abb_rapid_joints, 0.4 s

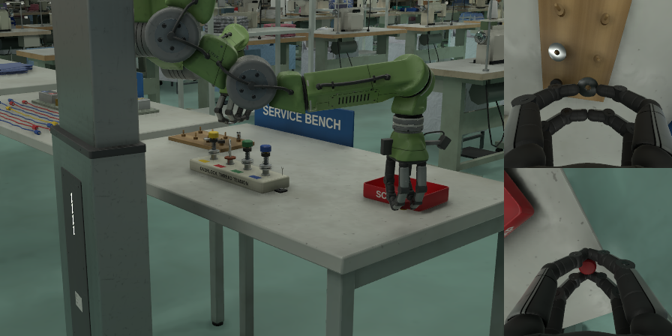R joints 29 -35 81 52 139 121 -143, 394 -367 875, 0 0 -100, -29 -96 0, 0, tips 19 -3 146, 18 4 146, -18 2 146, -18 -4 146. L joints 36 6 47 50 47 -129 -147, 468 472 888, 0 -2 -100, 93 37 -1, 22, tips 18 18 132, 18 -20 132, -18 -7 126, -18 7 126. Torso joints 765. Base. Camera -567 -1415 1313, 49 84 -25, 86 -50 0
T_ROB_R: MoveAbsJ [28.5,-35.2,80.8,51.9,138.7,120.7,-142.7], vmax, fine, tool0;
T_ROB_R: g_MoveTo 0.0;
T_ROB_R: Set_thumb [19.2,-3.1,146.3];
T_ROB_R: Set_index [18.4,3.9,146.1];
T_ROB_R: Set_middle [-18.4,2.5,145.8];
T_ROB_R: Set_ring [-18.4,-3.7,146.3];
T_ROB_L: MoveAbsJ [35.7,5.6,46.7,50.2,47.3,-129.4,-147.0], vmax, fine, tool0;
T_ROB_L: g_MoveTo 21.6;
T_ROB_L: Set_thumb [18.4,17.9,132.0];
T_ROB_L: Set_index [18.4,-19.7,131.7];
T_ROB_L: Set_middle [-18.4,-7.1,125.7];
T_ROB_L: Set_ring [-18.4,7.0,125.7];
Set_torso [765.4];
Set_base [0.0,0.0,0.0];

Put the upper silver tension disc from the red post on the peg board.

T_ROB_R: Set_thumb [18.2,3.0,143.3];
T_ROB_R: Set_index [18.4,-5.1,141.8];
T_ROB_R: Set_middle [-18.4,-5.6,141.8];
T_ROB_R: Set_ring [-18.4,5.3,142.2];
T_ROB_L: MoveAbsJ [38.6,12.8,38.1,46.9,41.2,-120.5,-152.9], vmax, fine, tool0;
T_ROB_L: g_MoveTo 6.9;
T_ROB_L: Set_thumb [18.4,7.0,125.2];
T_ROB_L: Set_index [18.4,-5.2,124.7];
T_ROB_L: Set_middle [-18.4,-6.6,125.5];
T_ROB_L: Set_ring [-18.4,6.0,125.2];
Set_base [-0.3,0.0,0.0];
